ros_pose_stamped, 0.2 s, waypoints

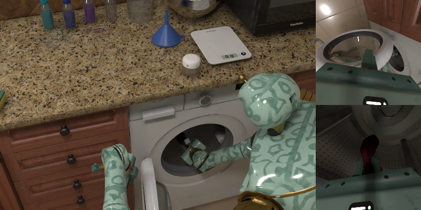R 638 -385 350, 68 -59 -43, -33 -77 55, 16. L 634 100 651, 0 -35 -94, 24 -91 34, 0. Camera 141 804 1803, 35 -64 -68, -88 -48 0
right_pose: {position: {x: 0.6382, y: -0.3848, z: 0.3503}, orientation: {x: 0.846, y: -0.029, z: 0.412, w: 0.337}}
right_gripper: {position: 0.0160}
left_pose: {position: {x: 0.6342, y: 0.1002, z: 0.6511}, orientation: {x: 0.977, y: 0.118, z: -0.019, w: 0.176}}
left_gripper: {position: 0.0000}

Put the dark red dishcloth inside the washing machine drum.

right_pose: {position: {x: 0.6539, y: -0.4235, z: 0.3472}, orientation: {x: 0.850, y: -0.036, z: 0.387, w: 0.356}}
right_gripper: {position: 0.0083}
left_pose: {position: {x: 0.6383, y: 0.1000, z: 0.6366}, orientation: {x: 0.977, y: 0.121, z: -0.014, w: 0.175}}
left_gripper: {position: 0.0002}
